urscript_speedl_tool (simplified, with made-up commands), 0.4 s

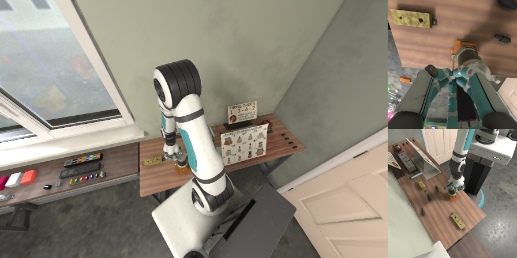R -138 793 428, -1 100 -6, 84 -2 -54, 18, tips 0 -16 146, 15 -5 146, 10 14 146, -10 14 146, -16 -5 146. Base. Camera 1008, 0 76 64, 100 0 0

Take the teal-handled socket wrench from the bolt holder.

speedl(in_tool([-0.001, 0.001, -0.024, 0.00, 0.00, 0.00]), a=5)
rq_move(221)
set_thumb([0.000, 0.000, 0.000])
set_index([0.000, 0.000, 0.000])
set_middle([0.000, 0.000, 0.000])
set_ring([0.000, 0.000, 0.000])
set_little([0.000, 0.000, 0.000])
set_base([0.000, 0.000, 0.000])
